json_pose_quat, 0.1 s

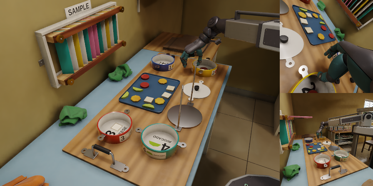R 448 -525 79, -1 0 -100, 98 18 -1, 57, tips 15 12 122, 24 84 123, 7 84 123, -9 31 78, -18 32 70. Base. Camera 629 539 640, 8 -81 -58, -100 -8 -2
{"arm": {"position": [0.448, -0.525, 0.079], "rotation": [0.005, -0.641, -0.767, 0.002], "gripper": 0.057, "thumb": [0.015, 0.012, 0.122], "index": [0.024, 0.084, 0.123], "middle": [0.007, 0.084, 0.123], "ring": [-0.009, 0.031, 0.078], "little": [-0.018, 0.032, 0.070]}, "base": [0.000, 0.000, 0.000]}

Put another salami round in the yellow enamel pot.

{"arm": {"position": [0.493, -0.500, 0.077], "rotation": [0.004, -0.635, -0.772, 0.001], "gripper": 0.058, "thumb": [0.015, 0.011, 0.122], "middle": [0.006, 0.084, 0.123]}}
